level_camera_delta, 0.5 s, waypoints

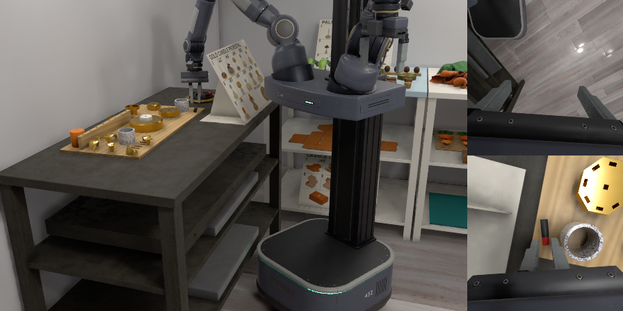R -172 529 2058, 0 98 -21, -100 0 2, 20. L 376 253 1309, 0 100 0, 54 0 -84, 110. Base. Camera 581, -1 35 94, 100 3 0

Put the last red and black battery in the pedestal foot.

R499526500500500500500 L500500500 B500500500
